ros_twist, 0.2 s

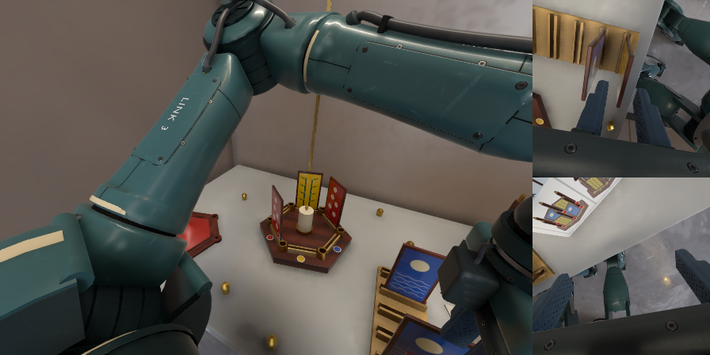R 341 -230 178, 0 0 -100, 0 -100 0, 110. L 290 -7 185, 0 1 -100, -96 -28 0, 28. Base. Head 45 29. Camera 94 64 431, 62 62 -49, 71 -71 0

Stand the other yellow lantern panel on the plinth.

right_twist: {linear: {x: 0.000, y: 0.000, z: 0.000}, angular: {x: 0.00, y: 0.00, z: 0.00}}
right_gripper: {position: 0.110}
left_twist: {linear: {x: 0.002, y: 0.000, z: -0.010}, angular: {x: 0.00, y: 0.00, z: 0.00}}
left_gripper: {position: 0.028}
cmd_vel: {linear: {x: 0.000, y: 0.000}, angular: {z: 0.00}}
head: {pan: 0.00, tilt: 0.00}
